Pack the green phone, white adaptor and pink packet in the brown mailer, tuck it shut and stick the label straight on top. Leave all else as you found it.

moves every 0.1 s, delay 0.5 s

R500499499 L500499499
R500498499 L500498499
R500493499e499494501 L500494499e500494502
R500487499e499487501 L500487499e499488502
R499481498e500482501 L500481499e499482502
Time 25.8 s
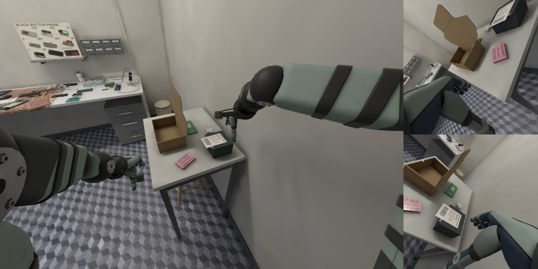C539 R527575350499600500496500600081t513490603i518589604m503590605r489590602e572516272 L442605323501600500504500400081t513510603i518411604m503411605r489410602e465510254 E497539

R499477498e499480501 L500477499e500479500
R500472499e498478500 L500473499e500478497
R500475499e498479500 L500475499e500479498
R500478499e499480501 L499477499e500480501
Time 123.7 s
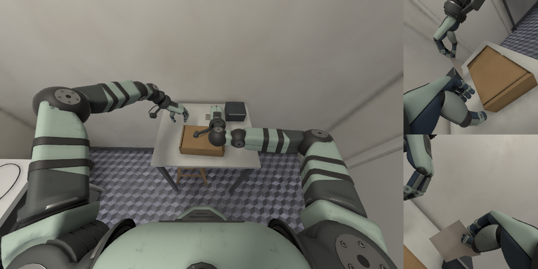C556 R513622359505582558507442581000t513534604i517543605m503542605r490538602e583588300 L472633364500600500401500490040t513487605i517434605m503435605r490434602e422553304 E500556

hold
hold
hold
R502506506500497499500
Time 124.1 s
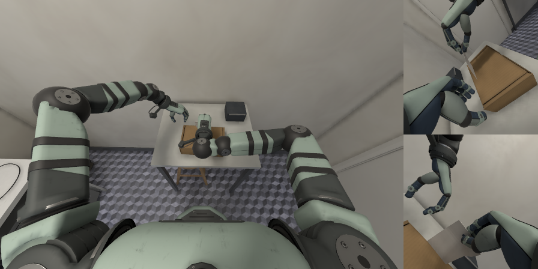C556 R501622349506582557508442581000t513533604i517543605m503542605r490538602e573588304 L472633364500600500401500490040t513487605i517434605m503435605r490434602e422553304 E500556

R503512512500494498500
R504513511500495498500
R503511504500497499500
R500509494
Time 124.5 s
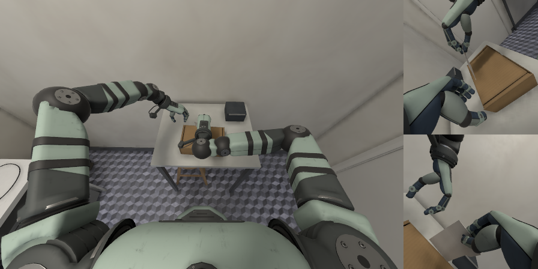C556 R501622349506582557508442581000t512533604i518543605m503542605r490538602e572589304 L472633364500600500401500490040t513487605i517434605m503435605r490434602e422553304 E500556

R499508486
R499510482
R499512482 L502500498
R499513484 L514503496
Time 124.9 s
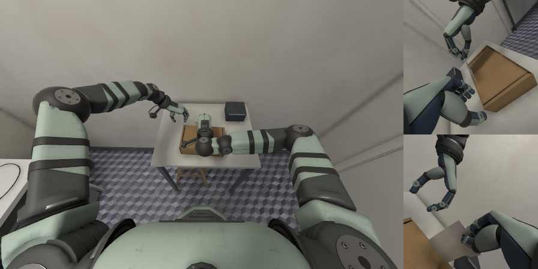C556 R502626352505582558503442582000t512533604i518543605m503542605r490538602e574587304 L472633364500600500401500490040t513487605i517434605m503435605r490434602e422553304 E500556

R499515486499500499500 L529507494
R499517487 L542510493e521511509
R501518489 L548512492e526513510
R500518491 L549513491e529512509
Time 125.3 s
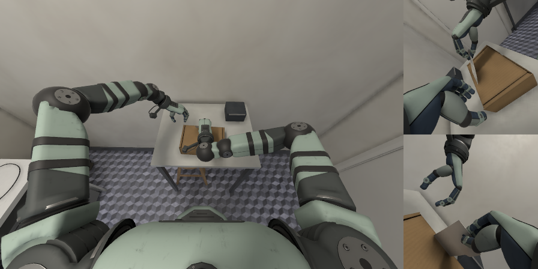C556 R502631349504582558501442582000t512533604i518543605m503542605r490538602e573585305 L472633364500600500401500490040t513487605i517434605m503435605r490434602e422553304 E500556

R500517492 L546513491500501500500e529515508
R500510495 L533515493e523516506
R500503498 L519519495
L508517497
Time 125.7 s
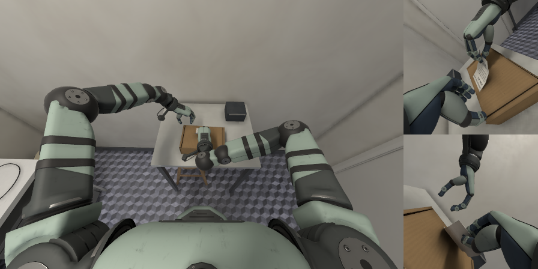C556 R501636344505582557501443582000t512533604i518543605m503542605r490538602e569585306 L480635363500600500401500490040t513487605i517434605m503435605r490434602e427555306 E500556

L502513498
L500507499
hold
hold
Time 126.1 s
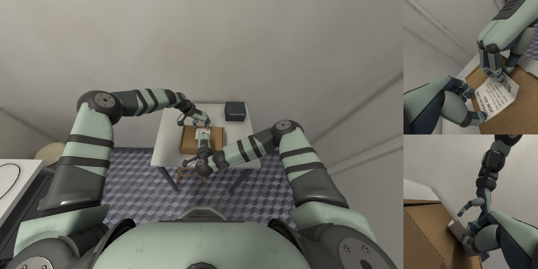C556 R501644340504582557501443582000t513533604i518543605m503542605r490538602e565585307 L501642359500600500400500491040t513487605i517434605m503435605r490434602e438560309 E500556

Rt499508497
Lm500499501
hold
Rt500504499i500497499m500499500 Lt500499500
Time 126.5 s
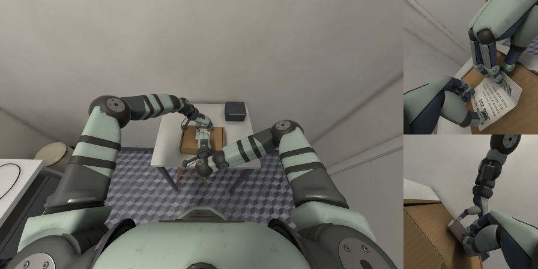C556 R501644340505582557501443582000t512533604i518542605m503542605r490538602e565586307 L503647359501600500400501491040t513487605i518435605m503435605r490434602e440564310 E500556

Rt501500500i500500501m500499500 Lm500498501
Rt500499500i500501500m500501500r500501500
Ri500501500
Rt500499500i500501499m500502500r500502500 Lm500497501
